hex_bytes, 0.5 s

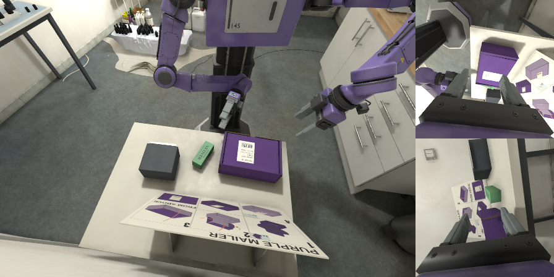R 73 619 485, -43 15 -89, 3 99 16, 70. L 305 480 363, -37 93 7, -19 0 -98, 70. Base. Camera 693, 1 84 54, 100 -2 0

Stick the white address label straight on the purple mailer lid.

A876C7889800800800425800800800800800800411800800800
